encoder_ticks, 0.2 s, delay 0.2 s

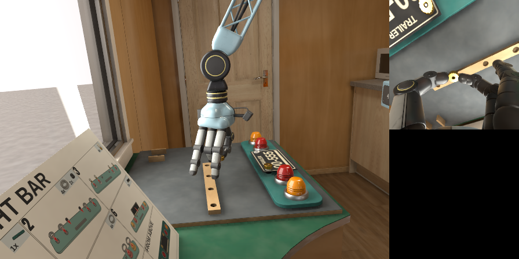R joints -7 38 1 112 -1 30 -64, 671 85 77, 1 1 -100, 30 95 1, 19, tips 0 -24 158, 30 95 176, 0 19 160, -30 108 170. Torso joints 591. Base. Camera 549 847 381, 24 -94 -26, -97 -22 -9
1970,2482,2061,3317,2038,2384,1321,19,0,-24,158,30,95,176,0,19,160,-30,108,170,591,0,0,2048

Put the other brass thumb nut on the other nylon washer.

2024,2436,2019,3420,2088,2333,1383,4,0,-20,156,30,94,176,0,13,158,-30,107,171,591,0,0,2048
